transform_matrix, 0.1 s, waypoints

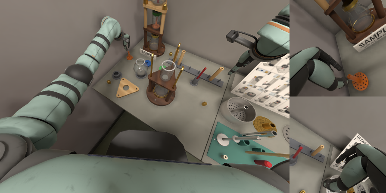R 411 -312 1042, -1 0 -100, 65 -76 -1, 30, tips 13 10 104, 13 68 105, 5 37 62. L 723 165 871, 0 0 -100, -97 25 0, 10, tips 13 -23 104, 13 -55 106, 5 -36 62. Base. Head 4 55. Camera 141 4 1321, 43 4 -90, 7 -100 -1
right matrix: 0.761 0.648 -0.008 0.411 0.648 -0.761 0.001 -0.312 -0.005 -0.006 -1.000 1.042; gripper: 0.030; thumb: 0.013 0.010 0.104; index: 0.013 0.068 0.105; middle: 0.005 0.037 0.062
left matrix: -0.248 -0.969 -0.003 0.723 -0.969 0.248 -0.002 0.165 0.002 0.002 -1.000 0.871; gripper: 0.010; thumb: 0.013 -0.023 0.104; index: 0.013 -0.055 0.106; middle: 0.005 -0.036 0.062
base: 0.000 0.000 0.000
head: 0.066 0.966

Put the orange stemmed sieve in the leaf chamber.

right matrix: 0.764 0.645 -0.006 0.411 0.645 -0.764 0.003 -0.313 -0.003 -0.006 -1.000 1.041; index: 0.013 0.068 0.106; middle: 0.005 0.037 0.061
left matrix: -0.261 -0.965 0.000 0.722 -0.965 0.261 -0.007 0.164 0.006 -0.001 -1.000 0.872; gripper: 0.011; index: 0.013 -0.056 0.106
base: 0.000 -0.001 0.001
